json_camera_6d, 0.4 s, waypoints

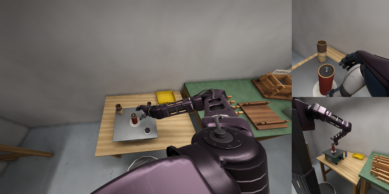R -51 124 697, -48 64 60, -33 -76 55, 64, tips 12 1 104, 18 77 105, 3 78 105, -11 78 102, -23 77 91. Base. Head -25 53. Camera 929, 0 -60 -80
{"arm": {"position": [-0.051, 0.124, 0.697], "rotation": [-0.812, -0.065, -0.580, -0.334, -0.763, 0.553], "gripper": 0.064, "thumb": [0.012, 0.001, 0.104], "index": [0.018, 0.077, 0.105], "middle": [0.003, 0.078, 0.105], "ring": [-0.011, 0.078, 0.102], "little": [-0.023, 0.077, 0.091]}, "base": [0.000, 0.000, 0.000], "head": [-0.434, 0.929]}

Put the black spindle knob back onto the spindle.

{"arm": {"position": [-0.006, 0.179, 0.679], "rotation": [-0.750, 0.391, -0.534, -0.639, -0.637, 0.431], "gripper": 0.065, "thumb": [0.012, 0.000, 0.104], "index": [0.018, 0.078, 0.105], "middle": [0.003, 0.078, 0.105], "ring": [-0.011, 0.078, 0.102], "little": [-0.023, 0.079, 0.090]}, "base": [0.000, 0.000, 0.000], "head": [-0.433, 0.929]}
